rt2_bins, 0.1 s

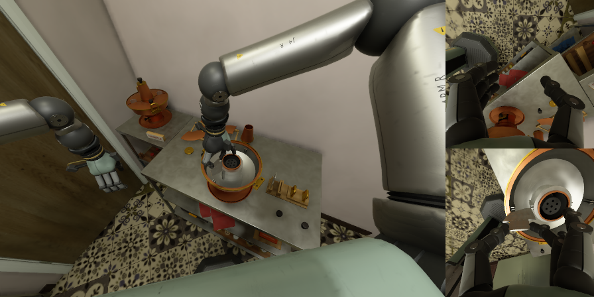R 464 -46 286, 0 1 -100, 63 -78 -1, 32, tips 0 -27 145, 23 78 145, 0 23 147, -23 78 145. L 503 341 210, 0 0 -100, 99 16 0, 74, tips 0 47 145, 23 -44 146, 0 -45 147, -23 -45 147. Base. Head -10 48. Camera 133 -12 730, 65 -11 -75, -17 -99 0

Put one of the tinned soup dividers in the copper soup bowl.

0 128 127 127 127 127 128 219 128 128 128 128 128 128 128 128 128 128 128 128 128 128 128 128 128 128 104 128 128 128 128 128 128 128 128 128 128 128 128 128 128 128 128 128
